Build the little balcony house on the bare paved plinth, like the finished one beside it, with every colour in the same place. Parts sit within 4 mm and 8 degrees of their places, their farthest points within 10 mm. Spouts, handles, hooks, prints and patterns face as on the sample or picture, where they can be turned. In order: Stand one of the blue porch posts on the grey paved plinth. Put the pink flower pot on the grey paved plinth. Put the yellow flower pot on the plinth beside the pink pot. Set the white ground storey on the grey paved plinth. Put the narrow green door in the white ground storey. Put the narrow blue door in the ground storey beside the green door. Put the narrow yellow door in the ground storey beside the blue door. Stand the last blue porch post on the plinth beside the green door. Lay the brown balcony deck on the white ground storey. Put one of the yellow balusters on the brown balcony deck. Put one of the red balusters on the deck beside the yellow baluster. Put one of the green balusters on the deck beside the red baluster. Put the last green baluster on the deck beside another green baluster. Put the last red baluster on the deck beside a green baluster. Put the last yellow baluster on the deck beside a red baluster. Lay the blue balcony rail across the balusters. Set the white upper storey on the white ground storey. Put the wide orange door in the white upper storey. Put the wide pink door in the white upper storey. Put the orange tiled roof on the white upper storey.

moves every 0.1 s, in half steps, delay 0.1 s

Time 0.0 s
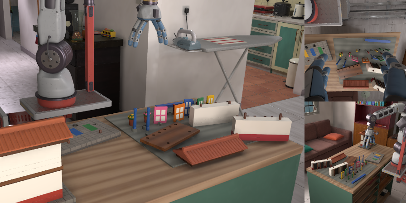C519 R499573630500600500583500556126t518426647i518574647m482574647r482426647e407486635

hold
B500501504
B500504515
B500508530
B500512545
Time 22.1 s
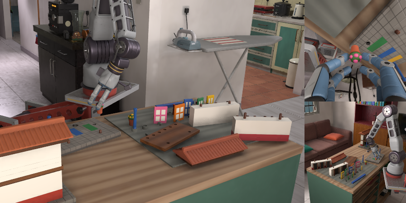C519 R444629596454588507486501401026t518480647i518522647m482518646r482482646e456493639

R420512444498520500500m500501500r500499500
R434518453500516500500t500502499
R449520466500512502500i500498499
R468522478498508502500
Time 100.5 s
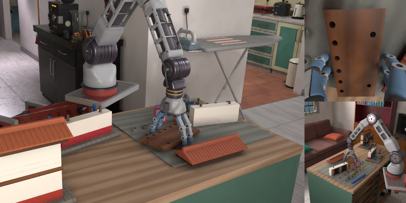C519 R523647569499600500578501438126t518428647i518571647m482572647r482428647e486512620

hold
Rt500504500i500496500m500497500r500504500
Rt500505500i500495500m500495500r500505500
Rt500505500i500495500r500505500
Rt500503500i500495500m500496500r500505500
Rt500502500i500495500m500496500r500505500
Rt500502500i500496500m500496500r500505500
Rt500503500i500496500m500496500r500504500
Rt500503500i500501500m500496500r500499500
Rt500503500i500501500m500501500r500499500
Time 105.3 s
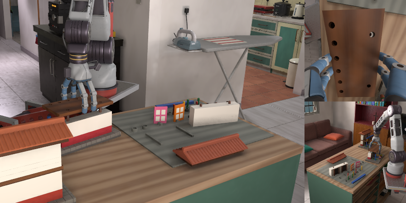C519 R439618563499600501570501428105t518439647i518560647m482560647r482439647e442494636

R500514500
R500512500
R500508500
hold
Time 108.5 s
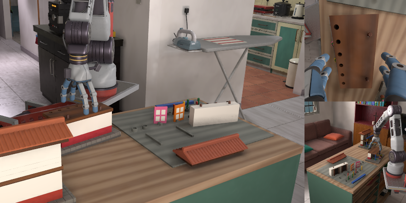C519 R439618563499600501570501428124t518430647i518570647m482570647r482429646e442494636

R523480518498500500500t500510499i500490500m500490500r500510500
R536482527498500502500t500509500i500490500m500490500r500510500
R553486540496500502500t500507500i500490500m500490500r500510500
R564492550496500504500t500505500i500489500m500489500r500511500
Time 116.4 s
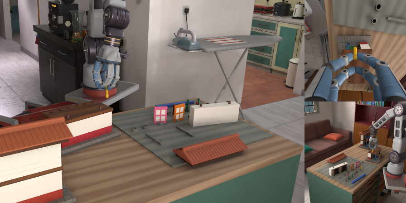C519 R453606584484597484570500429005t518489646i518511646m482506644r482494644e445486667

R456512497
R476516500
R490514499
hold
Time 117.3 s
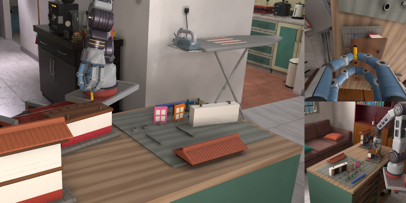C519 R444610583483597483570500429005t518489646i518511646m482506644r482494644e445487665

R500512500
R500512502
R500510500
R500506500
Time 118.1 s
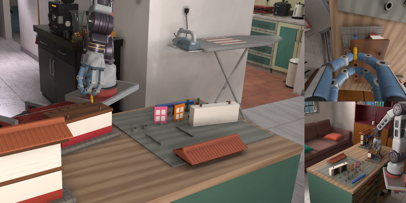C519 R444612583483597483570500429005t518490646i518511646m482506644r482494644e445487663

R500512500
hold
hold
hold
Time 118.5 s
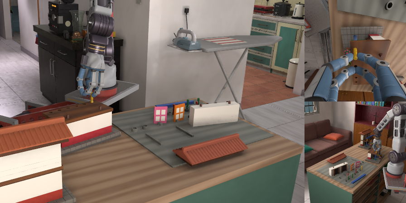C519 R444614583483597483570500428005t518490646i518511646m482506644r482494644e445487662

Rt500504499i500494498m500497499r500503499
R500500500t499500500i500499500m500499500r500501500
R500498500t500499500i500501500m500501500r500499500
hold
Rt500499500i500501500m500501500r500499500
R500498500m500501500r500499500
R500490500t500495499i500505499m500505500r500495500
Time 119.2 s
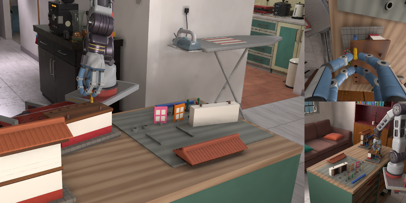C519 R444613583483597483570500429010t518488647i518513646m482508644r482492644e445487662

R500480500t500493500i500507500m500509501r500491501
R504474500i500506500m500510502r500491502
R512476501r500493502
R530480502m500504501r500496501
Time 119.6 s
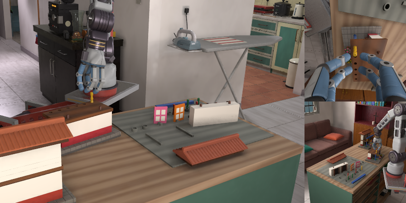C519 R445609583483597483570500429022t518481646i518520646m482517646r482483646e445487666

R552484502500502500500m500502501
R581492508500504500500m500502501r500498500
R603502517500506500500
R612508524
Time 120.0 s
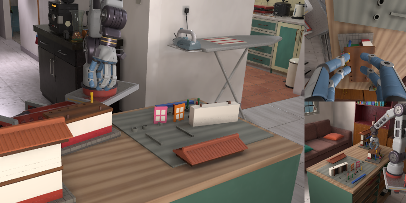C519 R461607585482597483568500427023t518481647i518520646m482519647r482480646e447487665

R612514530500504500500
R609518538500504500500
R605518545502504498500
R602518553502504498500
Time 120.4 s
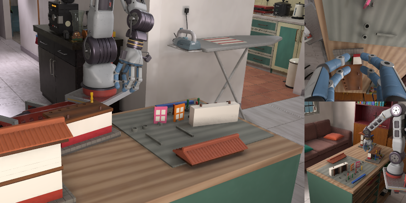C519 R483610593481597484566501425023t518481647i518520646m482520647r482480646e453487662

R600518559500504498500
R595520565500504500500
R591520570500504498500
R586522576502506498500
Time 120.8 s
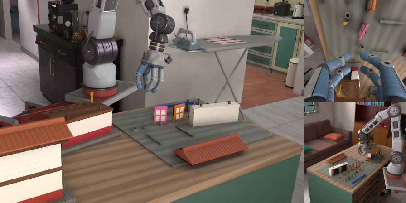C519 R503614606480597484564500423023t518481647i518520646m482520647r482480646e462489660

R582520580
R578520583502504500500
R578520583500506500500
R585522572500506500500
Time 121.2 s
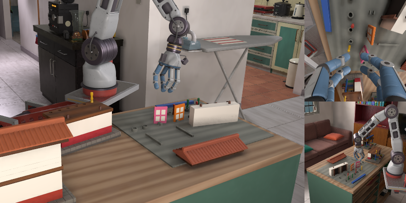C519 R520618623479597484561500421023t518481647i518520646m482520647r482480646e471491662

R595524561
R600526553502504500500
R600530551502506498500
R590534546
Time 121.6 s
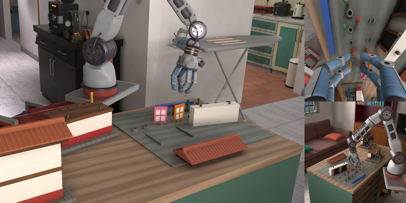C519 R540623635478597485558500418023t518481647i518520646m482520647r482480646e488497663

R575536539500504500500
R550532526
R527528514
R508514503
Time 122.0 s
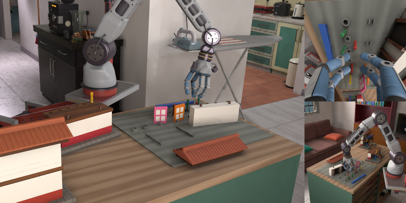C519 R551630641478596485556501417023t518481647i518520646m482520647r482480646e499503664

hold
R498500500
hold
R500500500
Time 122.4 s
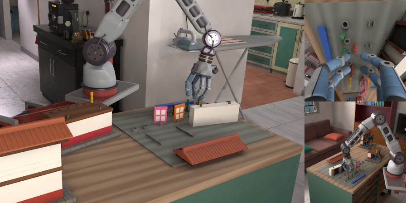C519 R551631641478596486556500417023t518481647i518520646m482520647r482480646e499503664

hold
R500502500
R500510500
R500518500
R500524500
R498526500
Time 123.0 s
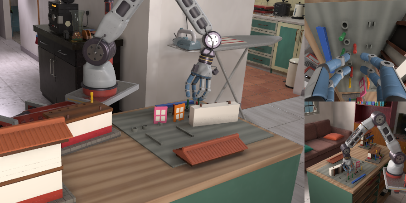C519 R551633641478596486556500417023t518481647i518520646m482520647r482480646e501504664

R500526500500500498500
R500520500
hold
hold
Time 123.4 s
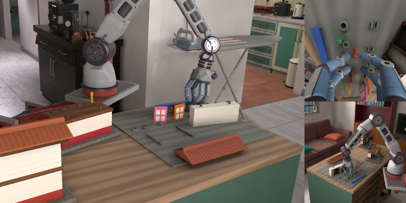C519 R551638641479597486556500417023t518481647i518520646m482520647r482480646e503505663

hold
Rt501503500i500497500m500496500r500503500
Rt501505500i500496500m500495500r500504500
Rt500505500i500496500m500494500r500504500
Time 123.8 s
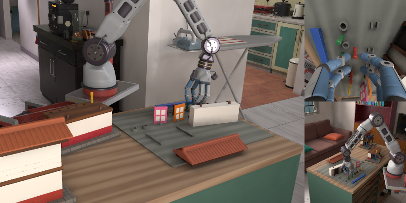C519 R551638641479597486556500417019t519483647i518518646m482517647r482482646e503506663

Rt500505500i500496500m500494500r500504500
Rt500505500i500496500m500494500r500504500
Ri500496500m500496500r500504500
Ri500496500r500504500
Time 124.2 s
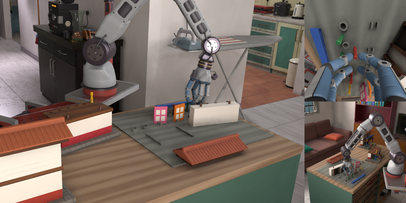C519 R551638641479597486556500417009t519489647i518514646m482511647r482487646e503506663

Rt500502499i500498499m500497498r500502499
Rt500505497i500493497m500492496r500506497
Rt500509496i500489495m500488494r500510495
Ri500489495
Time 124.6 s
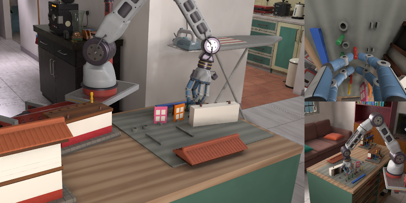C519 R551638641479597486556500417006t519490646i518513646m482506644r482491645e503506663

Ri500489495
Ri500488495m500493497r500507497
hold
Ri500489496
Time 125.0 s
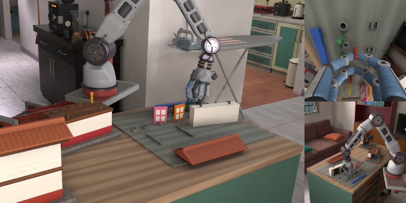C519 R551638641479597486556500417005t519491646i518512646m482504644r482492644e503506663

R500494500
R498480498
R490468495
R475464486
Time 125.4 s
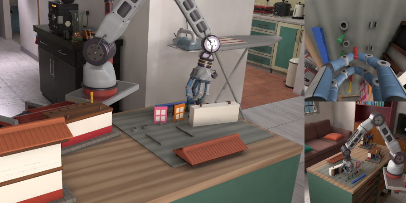C519 R550635640479597485556500417005t519491646i518512646m482504644r482492644e501504663

R454460475500502500500
R431458463
R419456456
R412458450500502502500
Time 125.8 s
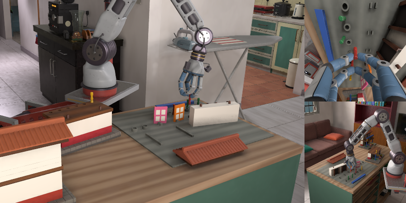C519 R538626633479597486556500417005t519491646i518512646m482504644r482492644e488497662

R414458446
R419460440500502500500
R427460431500502500500
R434462423
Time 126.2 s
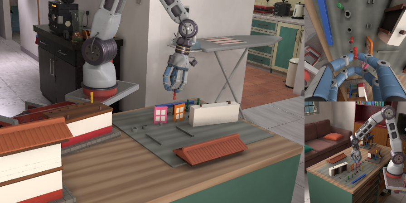C519 R521617621479597487554500416005t519491646i518512646m482504644r482492644e472491661

R434462421498502502500
R432464423498502500500
R427464427498502500500
R423466431
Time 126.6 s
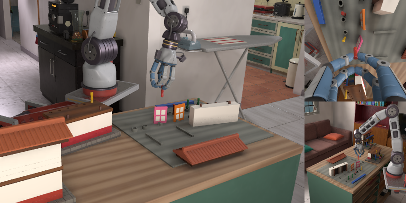C519 R507610605479597487553500415005t519491646i518512646m482504644r482492644e462489660

R417466436500502502500
R415468440
R412468444500502500500
R408466450498502500500
